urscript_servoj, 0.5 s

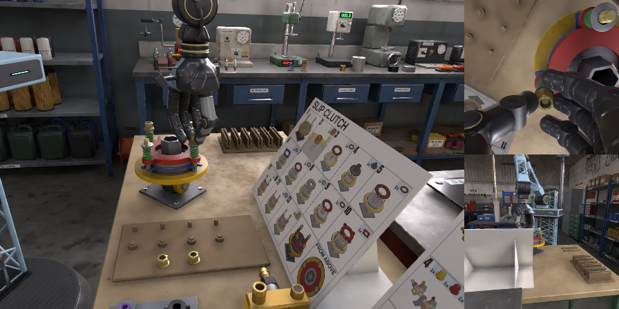R joints 16 42 34 103 -31 45 -114, 713 101 1031, 0 1 -100, -84 54 1, 14, tips 0 -16 174, 30 8 175, 0 22 179, -30 10 175. Torso joints 622. Base. Camera 991 -570 1308, -24 88 -41, 96 28 4
servoj([0.2846, 0.7298, 0.5910, 1.8050, -0.5468, 0.7794, -1.9829])
rq_move(231)
set_thumb([0.000, -0.016, 0.174])
set_index([0.030, 0.008, 0.175])
set_middle([0.000, 0.022, 0.179])
set_ring([-0.030, 0.010, 0.175])
set_torso([0.622])
set_base([0.000, 0.000, 0.0000])

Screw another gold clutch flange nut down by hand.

servoj([0.1086, 0.6700, 0.3467, 1.8097, -0.3236, 0.7223, -1.1644])
rq_move(254)
set_thumb([0.000, -0.005, 0.170])
set_index([0.030, 0.007, 0.175])
set_middle([0.000, 0.004, 0.174])
set_ring([-0.030, 0.008, 0.175])
